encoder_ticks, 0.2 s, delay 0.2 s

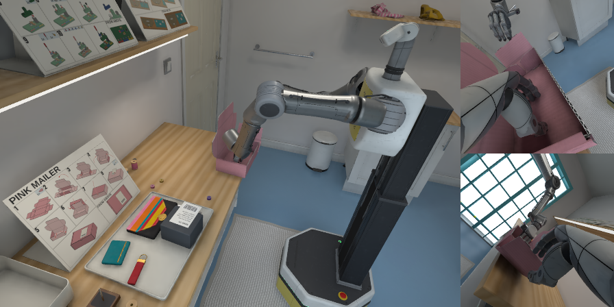R joints 19 48 -11 98 115 -64 -82, 599 -251 122, 33 53 -78, -4 83 55, 39, tips 14 24 134, 25 79 136, 6 79 136, -11 80 132. L joints 92 30 -140 87 43 20 40, 614 44 18, 1 -1 -100, 0 100 -1, 57, tips 13 -14 134, 25 -87 135, 6 -87 135, -11 -87 131. Torso joints 819. Base. Camera 378 1204 851, 20 -81 -55, -96 -28 7
2259,2595,1918,3158,3353,1325,1111,39,14,24,134,25,79,136,6,79,136,-11,80,132,3099,2391,451,3035,2542,2280,2501,57,13,-14,134,25,-87,135,6,-87,135,-11,-87,131,819,0,0,2048

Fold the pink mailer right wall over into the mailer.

2278,2545,1902,3054,3347,1266,1003,42,14,22,134,25,79,136,6,80,136,-11,80,132,3088,2384,448,3023,2543,2281,2500,54,14,-18,133,25,-90,136,6,-87,136,-11,-87,131,819,0,0,2048
